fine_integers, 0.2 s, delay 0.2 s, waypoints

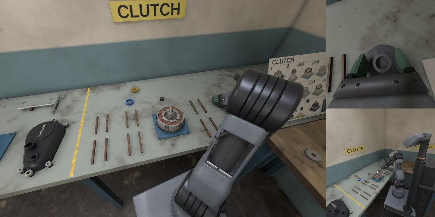R 402 -381 34, 79 -17 -59, -21 -98 0, 68. Base. Head -23 46. Camera 14 135 521, 64 -28 -72, -39 -92 0
40182,-38137,3374,27107,-2934,13672,6782,0,0,0,-4053,7986

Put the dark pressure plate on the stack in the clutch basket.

40147,-38218,3391,27130,-2833,13664,1805,2,-1,-4,-4002,7982
